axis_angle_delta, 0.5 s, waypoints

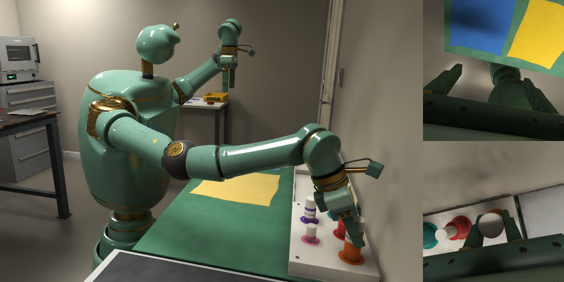R 756 -380 949, 47 -1 -88, -1 -100 1, 32. L 348 221 1174, 0 0 -100, 0 -100 0, 110. Base. Camera 616 -1005 1316, -25 93 -28, 96 27 1

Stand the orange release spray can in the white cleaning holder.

right position: -0.1 -0.1 -1.3; rotation: 0.05 -0.99 0.12 0.1; gripper: 2.4
left position: 0.0 0.0 0.0
